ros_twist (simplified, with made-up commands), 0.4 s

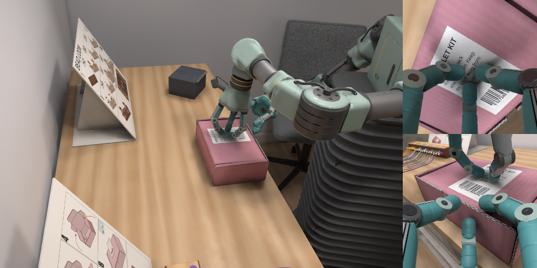R 481 107 72, 41 91 -10, 71 -39 -58, 25, tips 0 -21 146, 18 10 146, -19 9 146. L 552 176 82, 16 5 -99, -17 -98 -8, 15, tips 0 16 142, 13 -7 143, -14 -8 143. Base. Camera 534 1051 675, 9 -82 -57, -99 -14 4

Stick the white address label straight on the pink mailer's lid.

right_twist: {linear: {x: -0.001, y: 0.000, z: 0.000}, angular: {x: 0.00, y: 0.00, z: 0.00}}
right_gripper: {position: 0.026}
right_thumb: {thumb_x: 0.000, thumb_y: 0.000, thumb_z: 0.000}
right_index: {index_x: 0.000, index_y: 0.000, index_z: 0.000}
right_middle: {middle_x: 0.000, middle_y: 0.003, middle_z: 0.002}
left_twist: {linear: {x: -0.072, y: -0.027, z: -0.003}, angular: {x: 0.00, y: 0.00, z: 0.00}}
left_gripper: {position: 0.043}
left_thumb: {thumb_x: 0.000, thumb_y: 0.027, thumb_z: 0.008}
left_index: {index_x: 0.012, index_y: -0.008, index_z: 0.004}
left_middle: {middle_x: -0.020, middle_y: -0.010, middle_z: 0.007}
cmd_vel: {linear: {x: 0.000, y: 0.000}, angular: {z: 0.000}}
